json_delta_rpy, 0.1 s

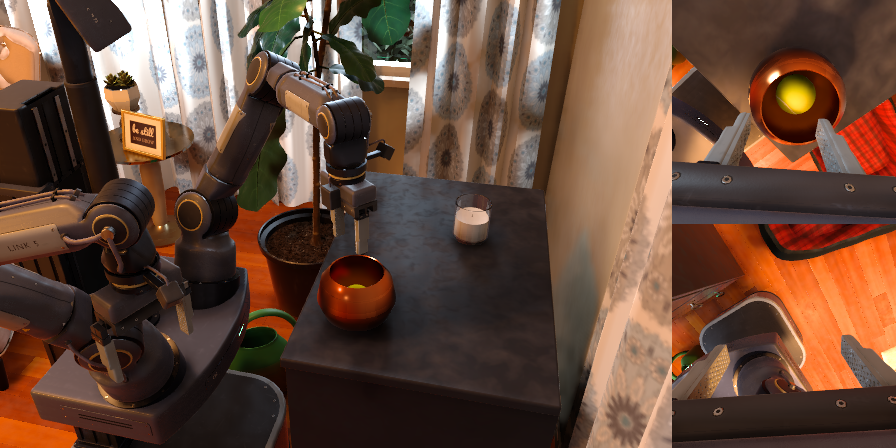R 220 -311 886, 0 0 -100, -42 -91 0, 110. L 430 30 882, 5 -2 -100, 72 -69 5, 64. Camera 633 -862 1494, -21 82 -54, 97 24 -1

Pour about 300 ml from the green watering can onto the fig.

{"left": {"position": {"x": -10.9, "y": 14.9, "z": 6.9}, "rotation": {"roll": -0.2, "pitch": 0.1, "yaw": 4.1}}}
